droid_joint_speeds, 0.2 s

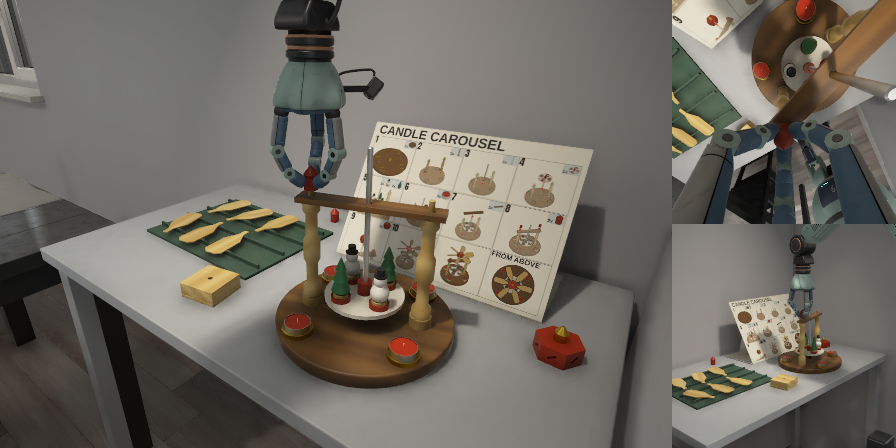R joints 8 23 95 1 55 148, 495 -70 225, -1 0 -100, -92 -39 1, 13, tips 0 -15 146, 13 7 145, -12 7 145. Torso joints 279. Base. Camera 46 -404 399, 77 50 -40, 55 -84 1

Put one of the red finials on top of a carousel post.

[0.00, 0.06, 0.03, 0.00, -0.08, 0.00, 1.00, 0.000, 0.000, 0.000, 0.000, 0.000, 0.000, 0.000, 0.000, 0.000, 0.000, 0.000, 0.000, 0.00]
